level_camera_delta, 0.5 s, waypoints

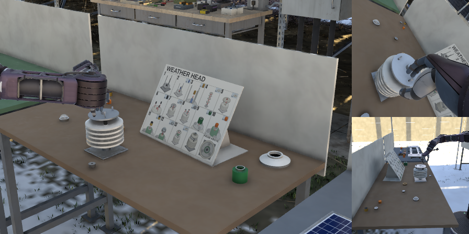R -287 605 1619, 1 100 3, 22 -3 97, 35, tips 13 15 105, 20 63 105, 5 63 105, -8 34 55, -18 33 50. Base. Camera 791, 0 36 93, 100 1 0

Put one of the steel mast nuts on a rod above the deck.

R483581428501504501501t500500500i500500500m500500500r500500500l500500500 B500500500
